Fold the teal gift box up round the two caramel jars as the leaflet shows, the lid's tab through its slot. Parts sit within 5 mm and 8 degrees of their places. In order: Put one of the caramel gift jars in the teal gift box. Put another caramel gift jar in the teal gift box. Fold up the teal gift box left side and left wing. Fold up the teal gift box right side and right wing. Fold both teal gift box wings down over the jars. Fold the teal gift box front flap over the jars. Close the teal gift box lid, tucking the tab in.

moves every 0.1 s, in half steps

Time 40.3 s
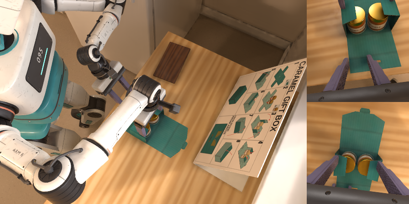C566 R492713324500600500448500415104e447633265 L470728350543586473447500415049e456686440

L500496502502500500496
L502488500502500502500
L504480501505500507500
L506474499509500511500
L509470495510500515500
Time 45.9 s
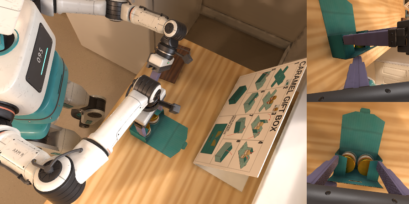C566 R492713324500600500448500415104e447633265 L486706342459564435466423445000e458684432

L519514490501500504500
L515518494503498504500
L510520497504498502500
L506520499504500502500
L504518501
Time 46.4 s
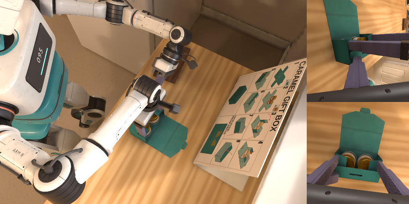C566 R492713324500600500448500415104e447633265 L489710340457564437469423444000e459683426

L502514500
L502510502
hold
hold
R513482494
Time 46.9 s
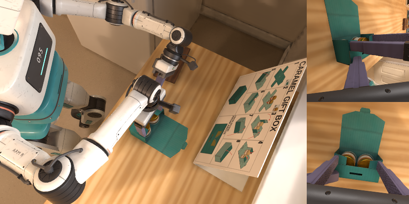C566 R492713324500600500448500415104e447633265 L489711340457564436469423444000e459684426

R528466483500500500460
R552480468500502500460
R575508453498502500460
R581530448498500498460e518524516
R581542448498500498468
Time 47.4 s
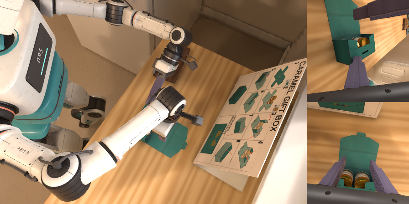C566 R509713313501600500447500415058e449636267 L489711340457564436469423444000e459684426

R577554451
R568562458
R555554467
R540538475
R522520487
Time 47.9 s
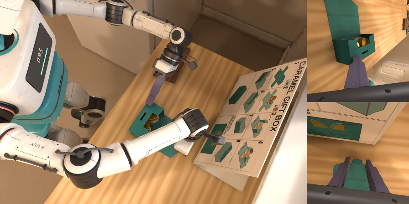C566 R524726303500600499447500415042e455647274 L489711340457564436469423444000e459684426

hold
hold
hold
R502510502
R502520502
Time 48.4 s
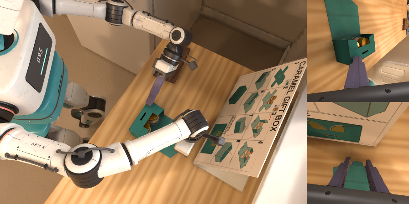C566 R524728304501600499447500415042e455648274 L489711340457564436469423444000e459684426

R500518502
R500512500
R500508500
R500506500
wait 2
R500504500500500500486
hold
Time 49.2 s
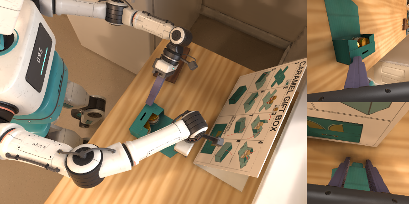C566 R524730304501600499447500415042e456649275 L489711340457564436469423444000e459684426

hold
hold
hold
hold
R500500500498500498500
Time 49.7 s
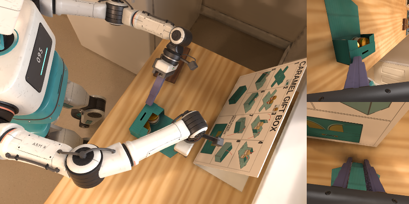C566 R524730303502600499447500415031e456649275 L489711340457564436469423444000e459684426

R500492502497500494500
R500482502495500491500
R498474504492500487500
R495468505490500483500
R493466505490500483500
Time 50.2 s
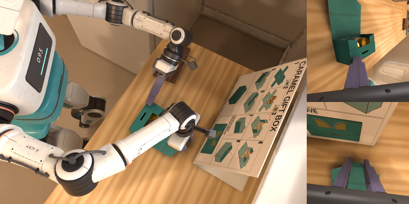C566 R524723304515598491447500415031e453643270 L489711340457564436469423444000e459684426

R491466507488500482500e483456490
R489464509486500480500
R487464510486500480500
R484464512486500480500
R482464512487500478500
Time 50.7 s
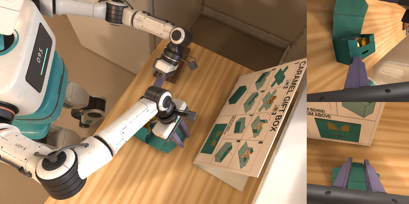C566 R520713306536591478447500415031e448631268 L489711340457564436469423444000e459684426

R480466514487500478500
R478468515486500480500
R476470515486500480500
R476474517486500480500
R476476517486500480500
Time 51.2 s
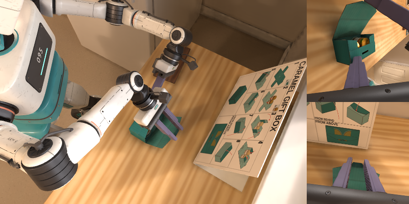C566 R514704310555576466447500415031e445622272 L489711340457564436469423444000e459684426

R480482516490500485500
R484488512491500489500
R496498503496500498500
R513514494505500509500
R526528483512500516500
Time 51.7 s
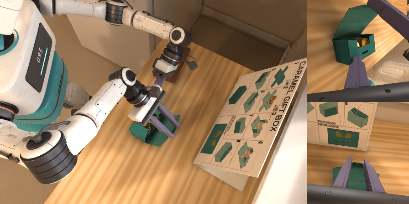C566 R514704310558573464447500415031e445620275 L489711340457564436469423444000e459684426

R529534482514500520500
R522528487512500518507
R511514493
hold
hold
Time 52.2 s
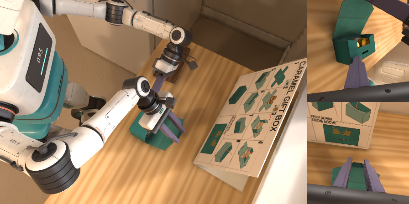C566 R517708308550581469447500415035e446624270 L489711340457564436469423444000e459684426

hold
R502500500
R500496502502504502495
R496488503506514503500
R498488500514532504500e504496515
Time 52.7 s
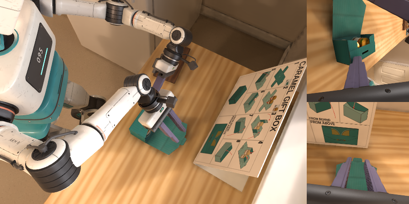C566 R517706308546582468440503420033e446624271 L489711340457564436469423444000e459684426

R505498495525556507500e513508522
R511506493531570510500
R511508493533574510500
R509510493533574508500
R507512495533574508500
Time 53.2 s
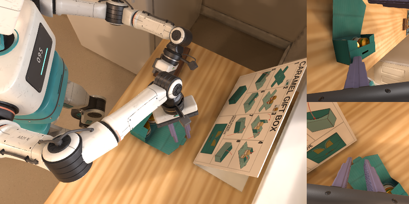C566 R519708307520594471405511471033e451630276 L489711340457564436469423444000e459684426

R504514497533572508500
R504514499531572510500
R504514501531574510500
R504516501531574508500
R504512499526556505500
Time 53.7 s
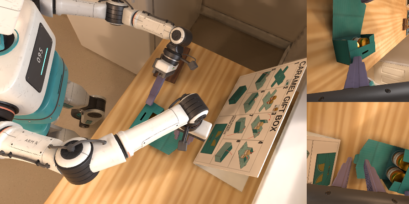C566 R520712306497600499412498548033e454638276 L489711340457564436469423444000e459684426

R502506498512526502500
hold
hold
hold
hold
R498532502503498504500
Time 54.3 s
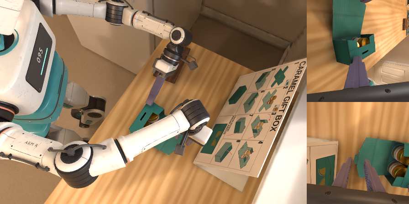C566 R520712306497600502415497553033e453640274 L489711340457564436469423444000e459684426

R493558505507498509500
R496550503505500509500
R500524502
R500514502
R498512502498500498500e498494498
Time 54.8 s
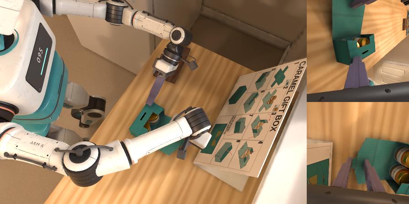C566 R519722307492600505416491553033e455646275 L489711340457564436469423444000e459684426

R500516500497500496500
R500518500497500496500
R500520502497500496500
R498520502497500496500
R496518503499500496500
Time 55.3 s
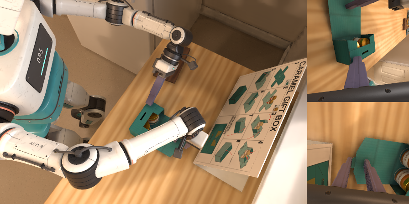C566 R519727307497600502415497553033e455645274 L489711340457564436469423444000e459684426

R496514503499500496500
R496510503495500493500
R496506503491500489500
R496502503492500487500
R496500503495500491500
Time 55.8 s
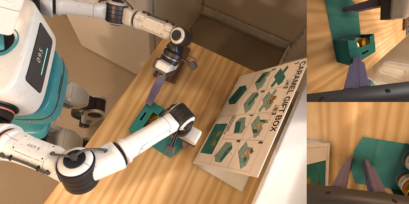C566 R518729308506600496416507553033e453642271 L489711340457564436469423444000e459684426

R491502507500500500500
R487504508503500506500
R485506510505498509500
R486508512507498509529
R493506507505500507500
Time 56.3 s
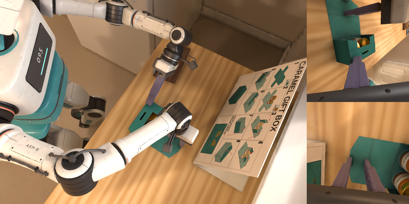C566 R516729309504600497415505553033e453643270 L489711340457564436469423444000e459684426

hold
hold
hold
hold
R500504500502500502500
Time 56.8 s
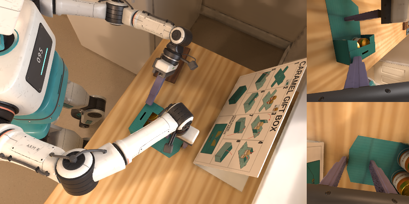C566 R515729309502600499415502553062e453643270 L489711340457564437469423444000e459684426

R500500500505500511500
R498494500510500517500
R498492502
R494496503500500498500
R493496505492500487500
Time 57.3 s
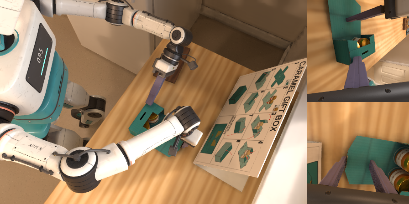C566 R514728310495600503415494553063e454645271 L489711340457564437469423444000e459684426

R496494503486500480500
R493490505485500478500
R489484507488500480500
R482470512497500494500
R474458517505498509500
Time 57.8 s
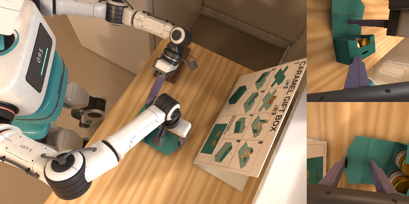C566 R513724310513599492417515553064e450636268 L489711341456564437469423444000e459684426

R467456522508498513500e492478499
R462458525508498515500
R458456529508500515500
R453458532508500513500
R451464532
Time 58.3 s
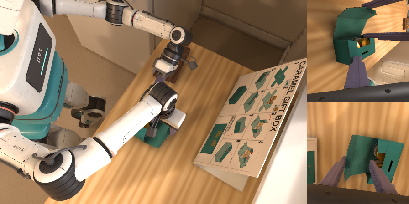C566 R502710318501600499415501553063e447630267 L489711341456564437469423444000e459684426

R450472532
R447482534
R445490533
R447500534
R452508530
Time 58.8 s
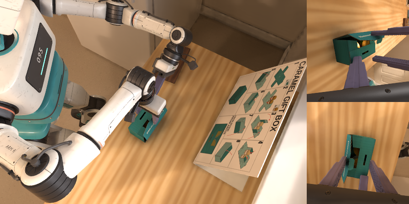C566 R487706327501600500415501553063e444625266 L489711341457564437469423444000e459684426

R462512525e499490508
R473512519
R485514510
R494514503
R498510500
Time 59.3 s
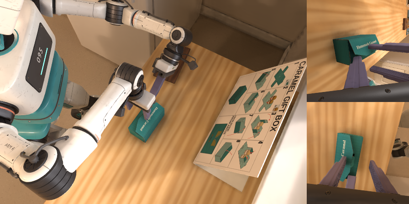C566 R480709331501600500415501553063e444624267 L489711341457564437469423444000e459683426

hold
hold
hold
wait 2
R502502498
R502504498
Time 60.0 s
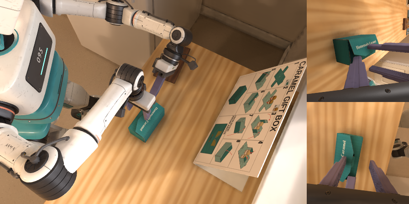C566 R480709331500600500415500553063e444624267 L489711341457564437469423444000e459683426

hold
hold
hold
R506504497500504500500
R513506496500506500500
R508508497
